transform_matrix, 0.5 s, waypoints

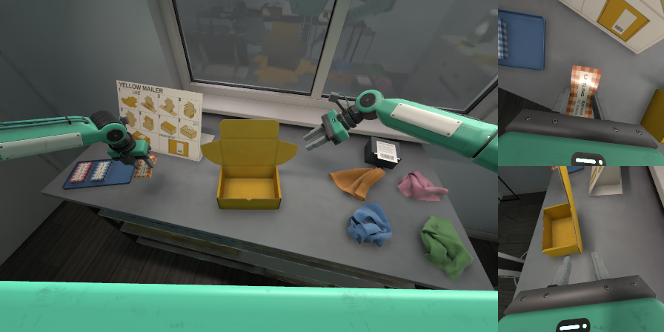R 633 -201 210, -1 70 -71, 100 -1 -2, 40. L 580 399 134, 17 1 -99, 9 -100 1, 41. Base. Head 1 50. Camera 133 2 675, 64 1 -77, 2 -100 0
right matrix: 0.025 1.000 -0.010 0.633 0.710 -0.011 0.704 -0.201 0.704 -0.025 -0.710 0.210; gripper: 0.040
left matrix: 0.981 0.085 0.172 0.580 0.086 -0.996 0.005 0.399 0.172 0.009 -0.985 0.134; gripper: 0.041
base: 0.000 0.000 0.000
head: 0.017 0.874

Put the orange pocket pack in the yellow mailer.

right matrix: 0.031 1.000 -0.005 0.633 0.709 -0.018 0.705 -0.200 0.704 -0.025 -0.710 0.210
left matrix: 0.979 0.110 0.171 0.524 0.111 -0.994 0.003 0.260 0.170 0.016 -0.985 0.169
